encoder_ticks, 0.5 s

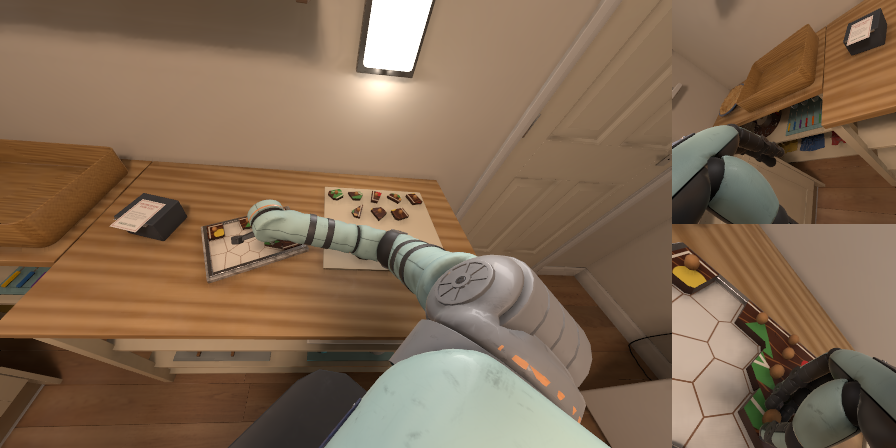R joints 38 38 -34 104 52 -115 111, 531 -230 42, 0 0 -100, 87 -50 0, 8, tips 12 28 104, 20 48 105, 5 47 105. L joints -51 93 72 125 111 -77 52, 375 417 302, 0 0 -100, -100 0 0, 81, tips 13 10 103, 18 -89 104, 3 -90 105. Torso joints 234. Base. Head -42 42. Camera 125 -55 578, 46 -50 -73, -67 -74 9
2484,2483,1656,3232,2637,740,3307,8,12,28,104,20,48,105,5,47,105,1469,3105,2871,3468,3309,1177,2635,81,13,10,103,18,-89,104,3,-90,105,234,0,0,2048,1567,2522

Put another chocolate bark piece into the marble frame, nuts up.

2478,2488,1654,3231,2629,754,3302,0,13,34,102,20,46,104,5,42,103,1469,3105,2871,3468,3309,1177,2635,81,13,10,103,18,-89,104,3,-90,105,234,0,0,2048,1568,2522
